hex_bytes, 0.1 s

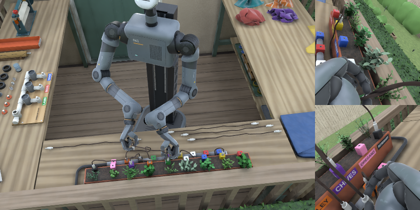R -169 1340 720, 52 58 -62, -83 20 -52, 0, tips 16 36 107, 25 57 110, 6 45 63, -14 43 57. L 19 1279 624, -25 50 -83, -95 -31 9, 0, tips 16 -34 108, 25 -53 107, 6 -44 64, -13 -42 57. Base. Camera 1412, -2 80 61, 100 3 0

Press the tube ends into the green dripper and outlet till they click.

800800800800800800FFF80080080080080080080080080080080080083E81B7DC800800800FEE7F88258147FF7DA81A800800800800800800800800800
